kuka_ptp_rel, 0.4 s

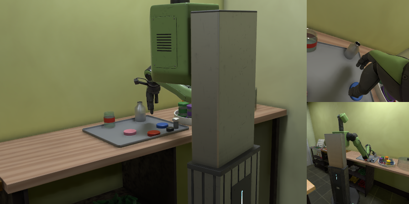R joints 10 28 109 -94 48, 494 -367 95, -1 -1 -100, 69 -73 0, 68, tips 15 6 125, 24 88 125, 6 88 125, -10 40 66. Torso joints 796. Base. Camera -630 952 496, 63 -75 -21, -77 -64 -3

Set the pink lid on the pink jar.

PTP_REL {A1 -2.15, A2 -8.06, A3 3.56, A4 5.12, A5 -14.97}
GRIP(67.9)
